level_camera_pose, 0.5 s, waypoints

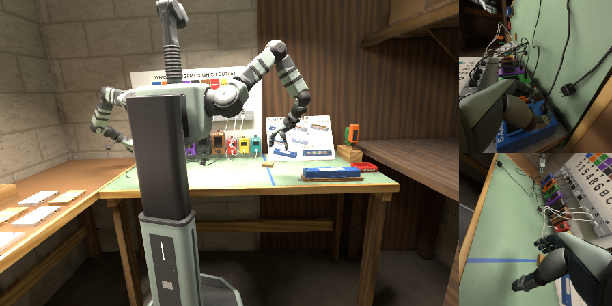R 229 271 1118, 0 100 0, -73 0 68, 76, tips 13 -5 104, 18 83 105, 3 84 105, -10 84 102. L -628 343 1452, 3 81 59, -100 0 5, 34, tips 13 -16 104, 20 -62 106, 5 -62 105, -8 -34 55. Base. Camera 447, -1 25 97, 100 5 0
R557568530500600500427500568076t500500500i500500500m500500500r500500500 L343586613503581559400500505034t500500500i500500500m500500500r500500500 B500500500

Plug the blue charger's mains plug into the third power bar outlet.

R557568529500600500427500568076 L341579606504585553400500507038t500502500i500497500m500498500
